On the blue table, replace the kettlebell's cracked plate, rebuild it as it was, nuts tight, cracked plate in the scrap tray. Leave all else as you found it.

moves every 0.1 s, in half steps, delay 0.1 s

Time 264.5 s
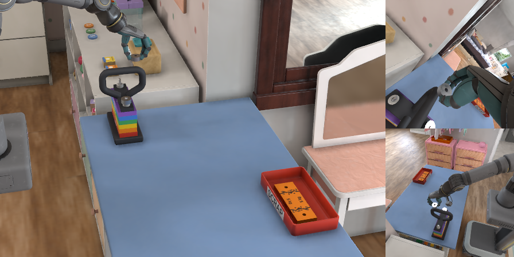C531 R458703694500600500597499526023t512521604i520558605m505556604e379635631

R436514555e470512529
R457560538
R478602520
R491624507
R498620500
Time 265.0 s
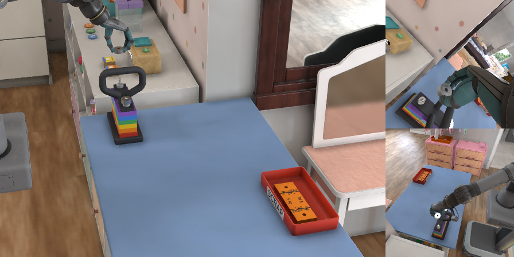C531 R446707705500600500597500526023t512521604i520558605m505556604e373638637

R500600498t502515496m499495499
R502564498
R502534498
hold
hold
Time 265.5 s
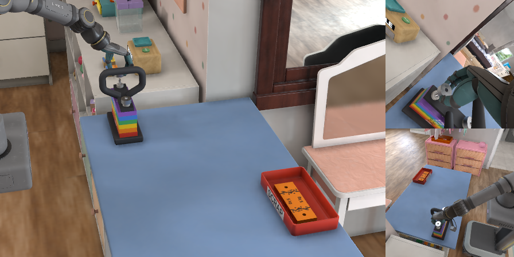C531 R445725705500600500597500526023t512522604i520558605m504556605e374643643

hold
hold
R502502498
R504508496
R504512496
R502512496
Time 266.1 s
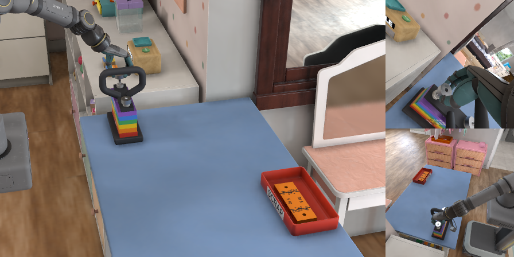C531 R446727705500600500597500526023t512522604i520558605m504556605e374644644

R502512498
R500510498
hold
hold
R502500498
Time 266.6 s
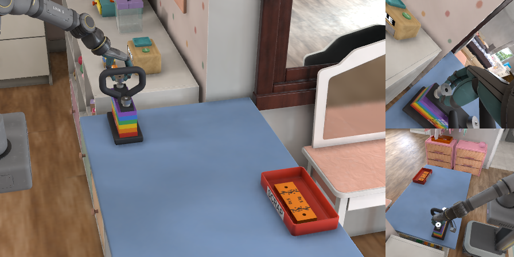C531 R446729705500600500597500526023t512522604i520558605m504556605e374645645

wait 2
R502506500t503523492i499486496m500491496
R502512500t502522493i499487497
Rt501507498i499496499m500497499
Rt500499500i499501500m500501501
R500500498t500498500i499502500m500502501
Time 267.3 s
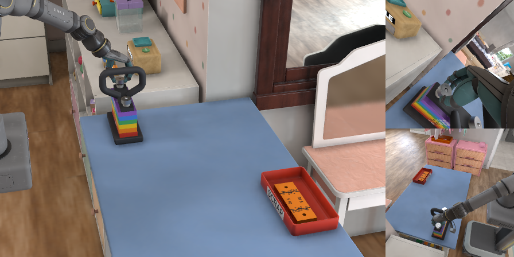C531 R446731705500600500597500526024t512521604i520558605m504556605e374645645

Rt501498500i500503500m500503500
Rt501498500i500503500m500503500
Rt501495500i500505500m500506500
Rt500491500i500508500m500509500
Rm501508500
hold
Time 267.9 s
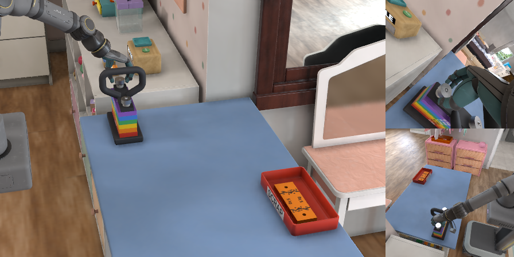C531 R446731705500600500597500526037t513515604i520565606m504563605e374645645

hold
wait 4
R506502502
R510506503
R516506505
R516504503
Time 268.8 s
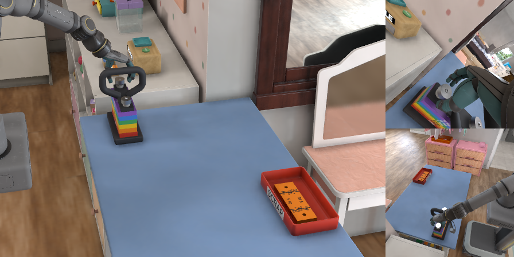C531 R446731705500600500597500526046t512510604i520569605m505568605e374646646

R514500501
hold
R506498500
hold
Rt500502500
